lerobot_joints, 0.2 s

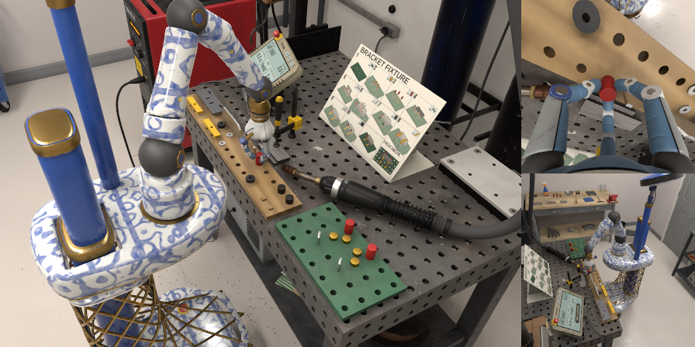R joints -46 29 -30 125 26 33 -92, 405 128 52, -1 0 -100, 2 100 0, 23, tips 0 -21 146, 17 10 147, -16 9 147. Torso joints 569. Base. Camera -161 -922 1031, 36 66 -66, 88 -47 0
{"j1.pos": -45.7, "j2.pos": 28.6, "j3.pos": -29.6, "j4.pos": 124.9, "j5.pos": 26.5, "j6.pos": 32.9, "j7.pos": -92.4, "grip.pos": 16, "thumb_x.pos": 0.0, "thumb_y.pos": -20.6, "thumb_z.pos": 146.4, "index_x.pos": 16.5, "index_y.pos": 9.7, "index_z.pos": 146.7, "middle_x.pos": -16.2, "middle_y.pos": 9.4, "middle_z.pos": 147.1, "t1.pos": 568.6, "forward.pos": 0.0, "left.pos": 0.0, "turn_left.pos": 0.0}

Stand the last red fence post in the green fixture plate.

{"j1.pos": -45.6, "j2.pos": 28.6, "j3.pos": -29.6, "j4.pos": 125.1, "j5.pos": 26.5, "j6.pos": 32.7, "j7.pos": -92.5, "grip.pos": 3, "thumb_x.pos": 0.0, "thumb_y.pos": -8.6, "thumb_z.pos": 141.4, "index_x.pos": 4.5, "index_y.pos": 2.7, "index_z.pos": 139.7, "middle_x.pos": -2.2, "middle_y.pos": 1.4, "middle_z.pos": 139.1, "t1.pos": 568.6, "forward.pos": 0.0, "left.pos": 0.0, "turn_left.pos": 0.0}
